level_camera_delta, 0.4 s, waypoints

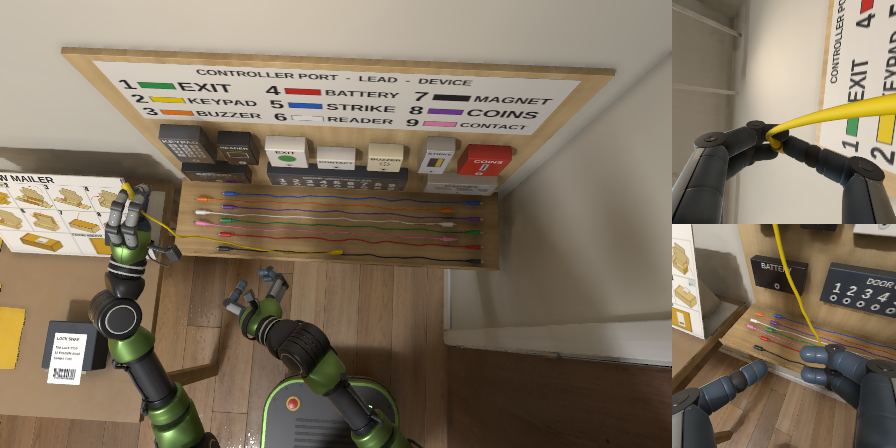R -201 1079 125, -26 56 79, 93 -8 37, 31, tips 0 -24 130, 12 23 131, -12 23 131. L -326 731 221, 30 -76 57, 4 61 79, 0, tips 0 7 126, 12 -4 129, -12 -12 131. Base. Camera 1268, -2 98 22, 100 2 0

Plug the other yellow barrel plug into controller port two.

R429511484501499510499t500500499i500499500m500499500 L500432496506502504500t500489493i500507495m500513493 B500500500
